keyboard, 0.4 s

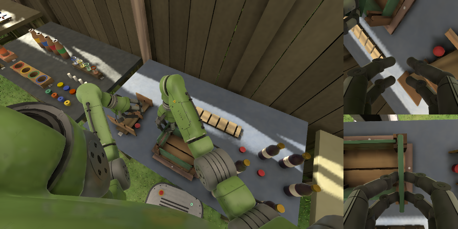R -26 647 317, -11 97 -19, -87 0 50, 2, tips 19 -8 145, 18 10 144, -18 10 144, -18 -8 143. L -172 630 401, 51 83 23, -82 55 -15, 17, tips 19 17 147, 18 -16 147, -18 -16 146, -18 17 147. Base. Camera 802, 0 85 52, 100 0 0

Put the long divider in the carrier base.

R> x2 L> a38 f19 s18 k16 q20 j11
